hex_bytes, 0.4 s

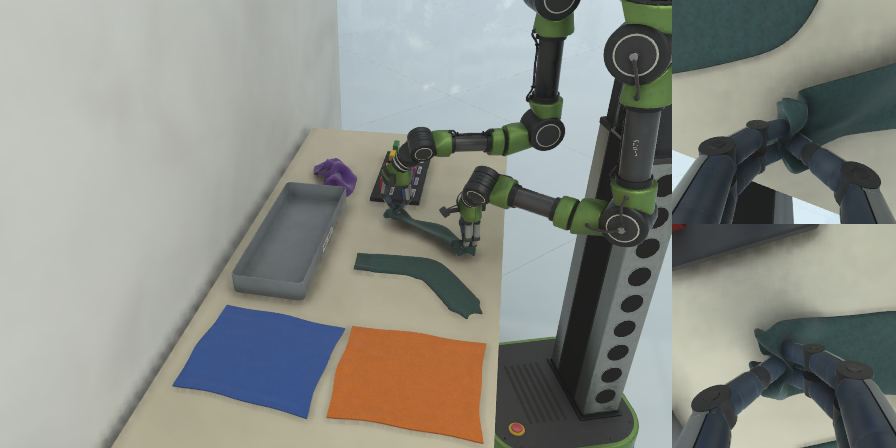R 142 1029 1628, 0 100 0, 92 0 -38, 0, tips 0 -7 145, 12 7 146, -12 6 146. L 322 1029 1435, 0 100 0, -14 0 99, 0, tips 0 9 145, 12 -4 146, -12 -5 147. Base. Camera 1080, -2 55 83, 100 4 0

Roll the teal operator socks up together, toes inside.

61087B72980480A796FED80080080080080080080080080083365A7277EE7FF79DFFF800800800800800800800800800800800800
